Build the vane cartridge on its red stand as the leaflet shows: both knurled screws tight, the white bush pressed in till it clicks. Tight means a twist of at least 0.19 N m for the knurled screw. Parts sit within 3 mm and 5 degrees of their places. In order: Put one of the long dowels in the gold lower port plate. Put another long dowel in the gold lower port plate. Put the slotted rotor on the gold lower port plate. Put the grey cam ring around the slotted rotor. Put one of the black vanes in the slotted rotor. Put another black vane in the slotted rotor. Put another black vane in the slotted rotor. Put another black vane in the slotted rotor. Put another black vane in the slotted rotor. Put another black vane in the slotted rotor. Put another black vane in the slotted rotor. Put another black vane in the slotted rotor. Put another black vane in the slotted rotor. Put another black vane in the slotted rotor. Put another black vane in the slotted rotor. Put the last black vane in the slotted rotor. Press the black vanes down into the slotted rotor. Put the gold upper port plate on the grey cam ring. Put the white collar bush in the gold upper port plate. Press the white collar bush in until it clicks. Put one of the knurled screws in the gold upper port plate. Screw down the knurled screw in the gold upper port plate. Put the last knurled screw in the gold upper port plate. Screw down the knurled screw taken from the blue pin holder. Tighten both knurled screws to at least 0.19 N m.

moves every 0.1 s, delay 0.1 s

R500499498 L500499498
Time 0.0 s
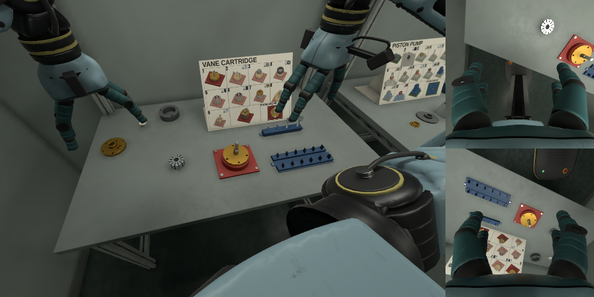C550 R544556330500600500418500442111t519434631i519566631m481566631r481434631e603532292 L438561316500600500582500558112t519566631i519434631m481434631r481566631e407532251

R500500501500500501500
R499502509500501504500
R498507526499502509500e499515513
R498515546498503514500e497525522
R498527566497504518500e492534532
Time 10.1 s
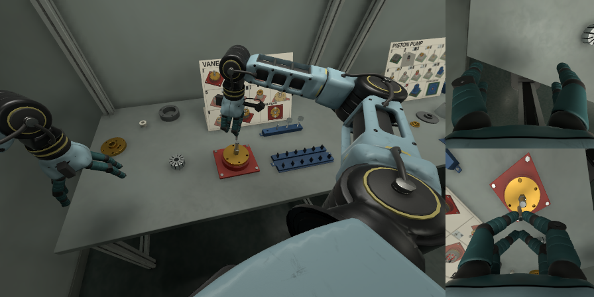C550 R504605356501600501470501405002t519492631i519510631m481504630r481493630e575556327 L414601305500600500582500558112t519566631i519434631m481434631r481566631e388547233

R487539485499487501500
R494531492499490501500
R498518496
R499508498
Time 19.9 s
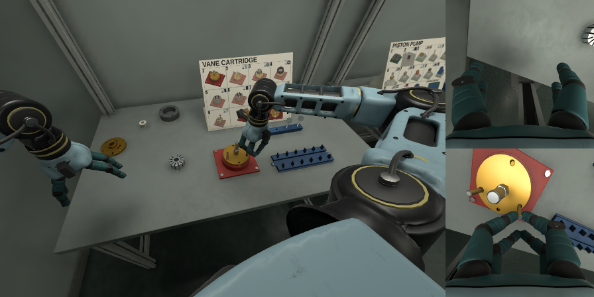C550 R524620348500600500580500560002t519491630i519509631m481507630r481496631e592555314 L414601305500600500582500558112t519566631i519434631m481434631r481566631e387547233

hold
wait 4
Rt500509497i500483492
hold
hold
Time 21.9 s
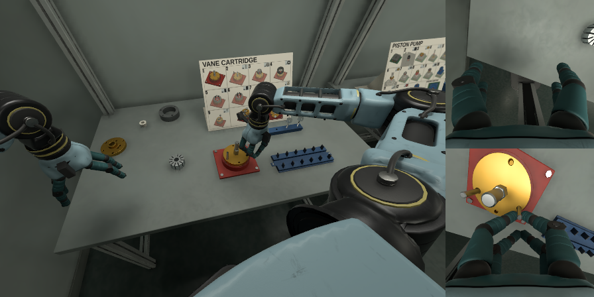C550 R525623348500600500580500560002t519490631i519509631m481507630r481496631e592556314 L414601305500600500582500558112t519566631i519434631m481434631r481566631e388547233

hold
hold
Rt500507497i500487494m500489495r500512494
Rt500503499i500496498m500496498r500504498
Rt500499500i500501500m500501500r500499500
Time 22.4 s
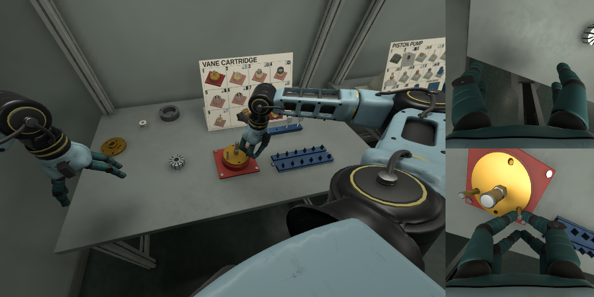C550 R525623348499600500580500560002t519490631i519509631m481507630r481496631e592556314 L414601305500600500582500558112t519566631i519434631m481434631r481566631e388547233

Rt500497500i500503500m500503500r500497500
Rt500495500i500505500m500505500r500495500
Rt500483499i500517499m500516500r500481500
Rt500473500i500527500m500527500r500470500
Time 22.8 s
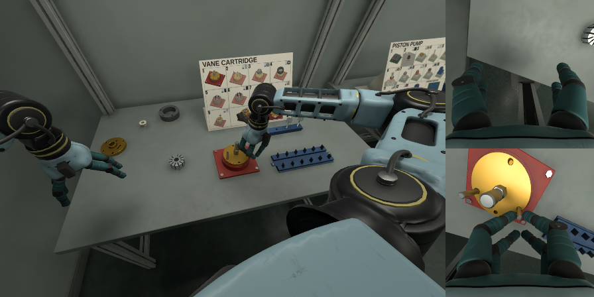C550 R525623348500600500580500560008t519487631i519512631m481510631r481493631e592556314 L414601305500600500582500558112t519566631i519434631m481434631r481566631e388547233

Rt500470500i500531500m500533500r500465500
Rt500480500i500522500
hold
hold
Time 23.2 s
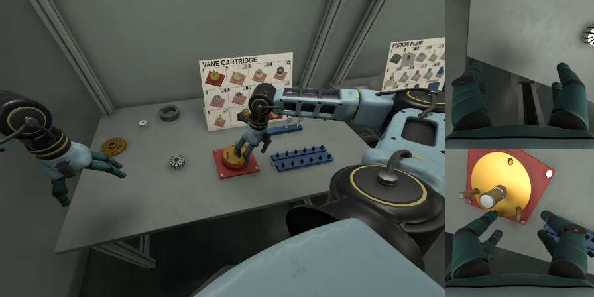C550 R525623348500600500580500560071t519456631i519543631m481542631r481459632e592556314 L414601305500600500582500558112t519566631i519434631m481434631r481566631e388547233

Rr500497500
hold
Rr500499500
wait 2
R500497498
R500491498
R499481499
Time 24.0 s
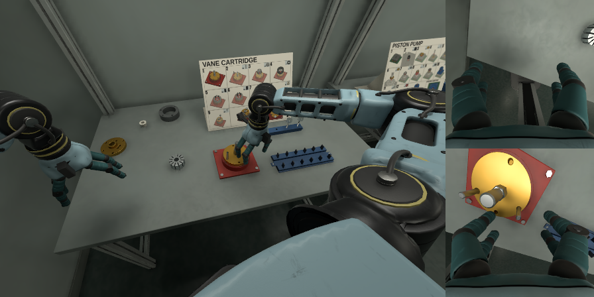C550 R525623348500600500580500560075t519454631i519545631m481546631r481454631e592556314 L414601305500600500582500558112t519566631i519434631m481434631r481566631e388547233

R497468499500498500500
R491460499500495500500
R471466499500490500500e480500520
R449478499500484499500e460505534
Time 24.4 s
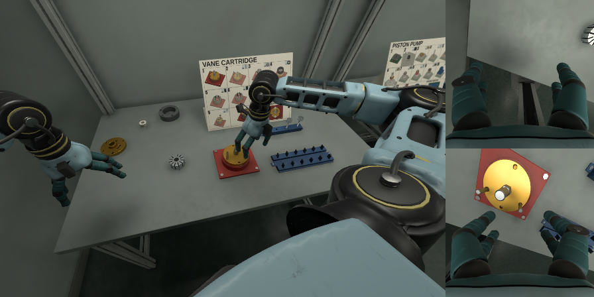C550 R523613348499600500578500562075t519454631i519545631m481546631r481454631e592555314 L414601305500600500582500558112t519566631i519434631m481434631r481566631e387547233

R431490500500481499500
R424498500500479499500
R423506499500479500500
R424514499501478501500 L500499498
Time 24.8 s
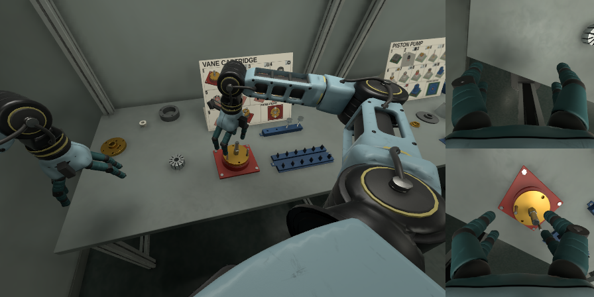C550 R501610349501600499563500578075t519454631i519545631m481546631r481454631e577557326 L414601305500600500582500558112t519566631i519434631m481434631r481566631e388547233

R426522498501479501500
R428527499501479501500
R430530499501479501500
R433530499501480502500
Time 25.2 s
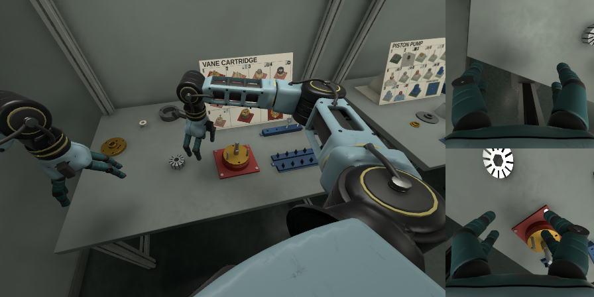C550 R479616349501600499545500589075t519454631i519545631m481546631r481454631e554561334 L414601305500600500582500558112t519566631i519434631m481434631r481566631e388547233

R441528499501482502500
R451525499501485502500
R466522499501488501500
R479519499501491501500
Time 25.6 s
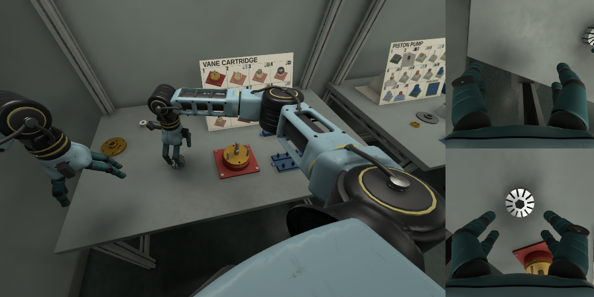C550 R457626349501600499523501597075t519454631i519545631m481546631r481454631e533566333 L414601305500600500582500558112t519566631i519434631m481434631r481566631e388547232

R490512500
R497506500
hold
R501500499501500501500
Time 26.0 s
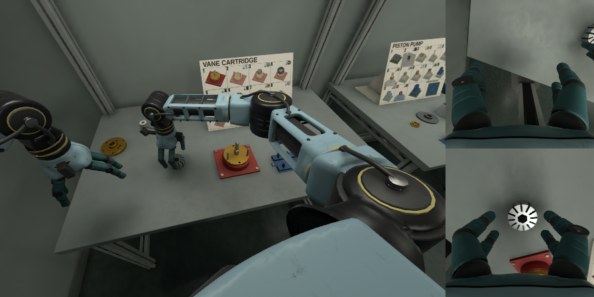C550 R453630350501600499517501599075t519454631i519545631m481546631r481454631e527567331 L414601305500600500582500558112t519566631i519434631m481434631r481566631e388547232

R501500499
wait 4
R501500500
hold
hold
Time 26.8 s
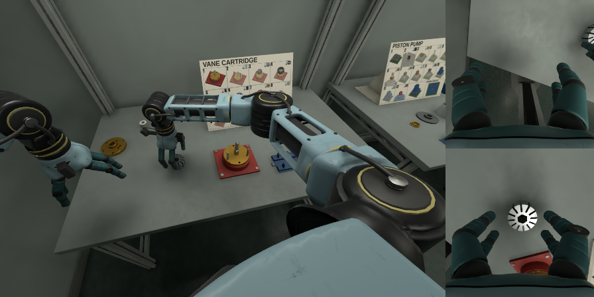C550 R453630350500600500517500599075t519454631i519545631m481546631r481454631e527568331 L414601305500600500582500558112t519566631i519434631m481434631r481566631e388547232

hold
R502504501
R502510503
R502516504
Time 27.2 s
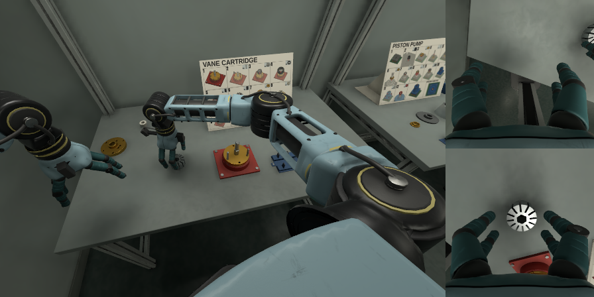C550 R453631350500600500517500599075t519454631i519545631m481546631r481454631e527568331 L414601305500600500582500558112t519566631i519434631m481434631r481566631e388547233

R501519502
R501518500
R501514499
R501508499
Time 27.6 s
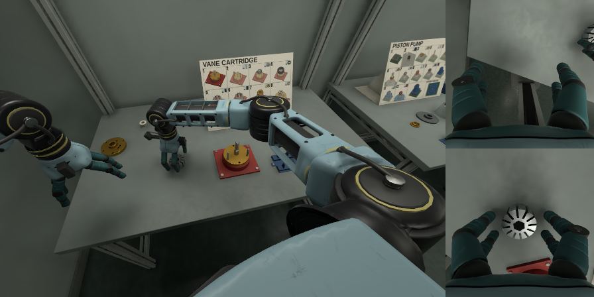C550 R453637351500600500517500599075t519454631i519545631m481546631r481454631e527570331 L414601305500600500582500558112t519566631i519434631m481434631r481566631e388547232

hold
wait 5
Rt500505500i500495500m500494500r500504500
R500499498
Rt500505500r500505500
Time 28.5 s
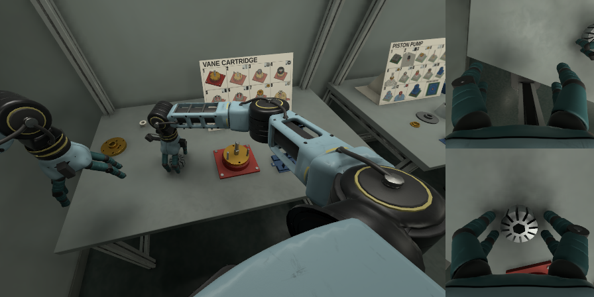C550 R454639351500600500517500599074t519455631i519545631m481545631r481455631e527571330 L414601305500600500582500558112t519566631i519434631m481434631r481566631e388547232

Rt500505500i500495500m500495500r500505500
Rt500505500i500495500m500495500r500505500
Rt500505500i500495500m500495500r500505500
Rt500505500i500495500m500495500r500505500
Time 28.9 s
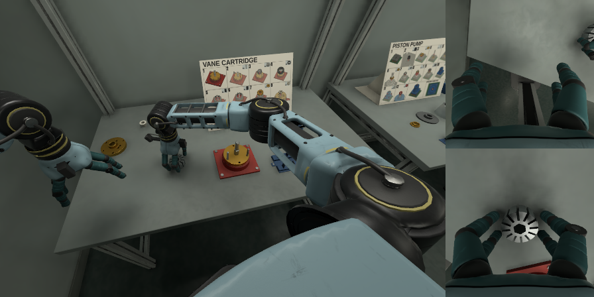C550 R453639351500600500517500599061t519462631i519539631m481539631r481460631e526571330 L414601305500600500582500558112t519566631i519434631m481434631r481566631e388547232

Rt500505500i500495500m500495500r500505500
Rt500505500i500495500m500495500r500505500
Rt500505500i500495500m500495500r500505500
Rt500505500i500495500m500495500r500505500
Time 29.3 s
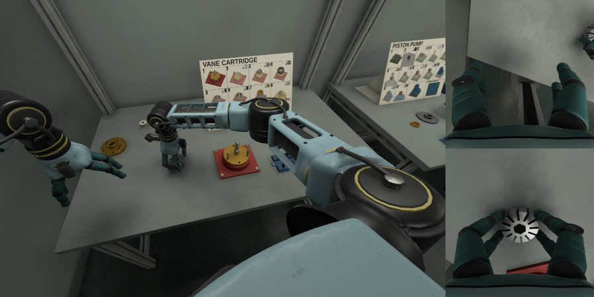C550 R453639351500600500517500599050t519467631i519534631m481533631r481465631e526571330 L414601305500600500582500558112t519566631i519434631m481434631r481566631e388547232

Rt500500499i500495500m500495500r500505500
Ri500500499m500501500r500505500
Rt500504499i500495499m500496499r500504499
Rt500511498i500486497m500486497r500514497
Rt500517497i500476494m500476494r500523494
Rt500517495i500474492m500474492r500525492
hold
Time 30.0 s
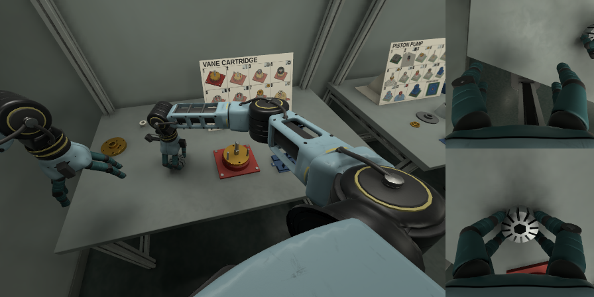C550 R453639351500600500517500599042t519471630i519530631m481529631r481471631e526571330 L414601305500600500582500558112t519566631i519434631m481434631r481566631e388547232

Rt500516496
hold
R501498499
R502491499
R504483500500499500500
R513474500500497500500
R525469500500495500500
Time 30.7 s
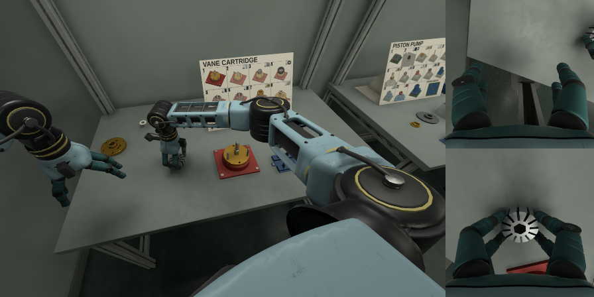C550 R454638351500600500517500599042t520471630i519530631m481529631r481472631e527570331 L414601305500600500582500558112t519566631i519434631m481434631r481566631e388547232

R540464501500494500500
R553463502500493500500
R561463503499492500500
R565463503499491500500
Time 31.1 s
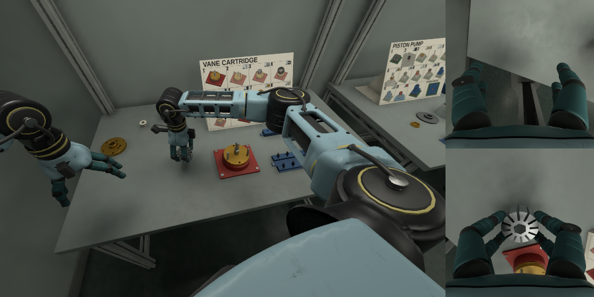C550 R462628351500600501511499599042t520471630i519530631m481529631r481472631e540566333 L414601305500600500582500558112t519566631i519434631m481434631r481566631e388547232

R566463503499491499500
R566464502499492499500
R565466502499492499500
R562470502500492499500
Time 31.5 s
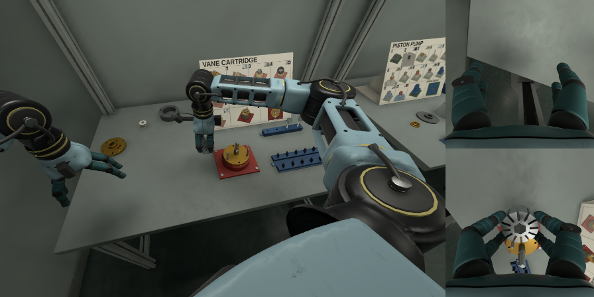C550 R486615352499600500500500600042t520471630i519530631m481529631r481472631e561560332 L414601305500600500582500558112t519566631i519434631m481434631r481566631e388547232

R557478502500493499500
R548488502499494499500
R535498501499496499500
R522505500499497499500
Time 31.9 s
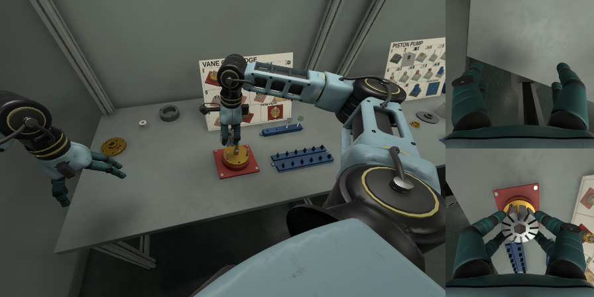C550 R505607354499600501492499600042t520471630i519530631m481529631r481472631e577556325 L414601305500600500582500558112t519566631i519434631m481434631r481566631e387547232

R511506499
R504503499500499499500
hold
hold
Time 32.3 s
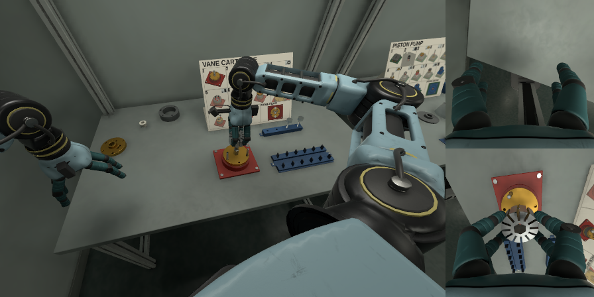C550 R511609354499600500489500599042t520471630i519530631m481529631r481472631e582556323 L414601305500600500582500558112t519566631i519434631m481434631r481566631e387547232

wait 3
Rt499515496i501475492m501476492r501523492
Ri501475492m501475492r501523492
R499497498i501475492m501475492r501523492
Ri501475492m501475492r501523492
Ri501475492m501476492r501523492
Ri501475492m501476492r501523492
R500498498i501475492m501475492r501523492
Ri502475492m502475492r502523492
Ri502475492m502475492r502523492
Rt499515497i502475492m502475492r502523493
Ri502475492m502475492r502523493
Ri502475492m502475492r502523492
Ri502475492m502476492r502523492
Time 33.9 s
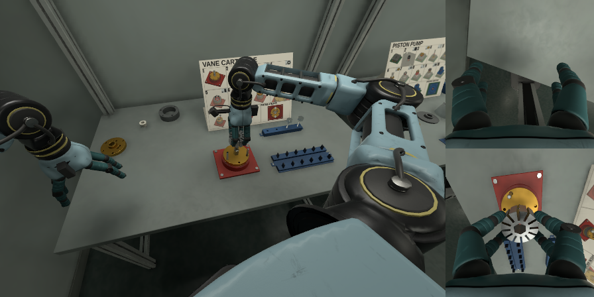C550 R511609354500600500489500599042t519471631i519530631m481529631r481472631e581556323 L414601305500600500582500558112t519566631i519434631m481434631r481566631e388547232

Ri502475492m502476492r502523492
Ri502475492m502476492r502523492
Ri502475492m502476492r502523492
Ri502475492m502476492r502523492
Ri502475492m502476492r502523492
Ri502475492m502476492r502523492
Ri502475492m502476492r502523492
Ri502475492m502476492r502523492
Ri502475492m502476492r502523492
Ri502475492m502476492r502523492
Ri502475492m502476492r502523492
Ri502475492m502476492r502523492
Ri502475492m502476492r502523492
Ri502475492m502476492r502523492
R500499498500499501500i502475492m502476492r502523492
R500500498i502475492m502476492r502523492
R500502498i502475492m502476492r502523492
R500504498501499500500i502475492m502476492r502523492
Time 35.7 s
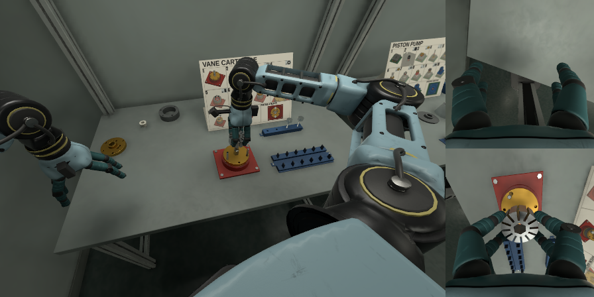C550 R511609354499600500488500599042t519471631i519530631m481529631r481472631e582556323 L414601305500600500582500558112t519566631i519434631m481434631r481566631e388547232

R500505498i502475492m502476492r502523492
R500505498i502475492m502476493r502523493
R500505498i502475492m502476493r502523493
R500505498i502475492m502476492r502523492
